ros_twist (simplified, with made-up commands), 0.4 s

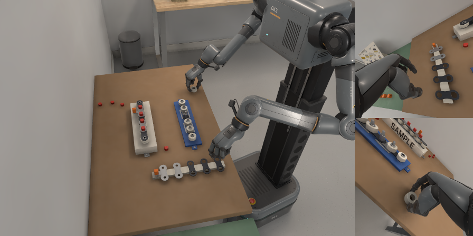R 319 -362 20, -1 -1 -100, 100 -10 -1, 17, tips 16 23 123, 26 70 125, 6 44 74, -13 40 66. L 502 200 155, 0 0 -100, -99 -17 0, 27, tips 17 -16 123, 26 -76 125, 6 -44 74, -13 -40 66. Base. Camera 942 764 1012, -30 -66 -69, -90 43 -2

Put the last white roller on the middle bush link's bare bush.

right_twist: {linear: {x: 0.086, y: 0.110, z: 0.096}, angular: {x: 0.00, y: -0.01, z: -0.15}}
right_gripper: {position: 0.002}
right_thumb: {thumb_x: 0.004, thumb_y: 0.013, thumb_z: -0.003}
right_index: {index_x: 0.000, index_y: -0.013, index_z: -0.004}
right_middle: {middle_x: 0.000, middle_y: 0.000, middle_z: -0.007}
right_ring: {ring_x: 0.000, ring_y: 0.000, ring_z: -0.007}
left_twist: {linear: {x: 0.000, y: 0.000, z: 0.000}, angular: {x: 0.00, y: 0.00, z: 0.00}}
left_gripper: {position: 0.027}
left_thumb: {thumb_x: 0.000, thumb_y: 0.000, thumb_z: 0.000}
left_index: {index_x: 0.000, index_y: 0.000, index_z: 0.000}
left_middle: {middle_x: 0.000, middle_y: 0.000, middle_z: 0.000}
left_ring: {ring_x: 0.000, ring_y: 0.000, ring_z: 0.000}
cmd_vel: {linear: {x: 0.000, y: 0.000}, angular: {z: 0.000}}
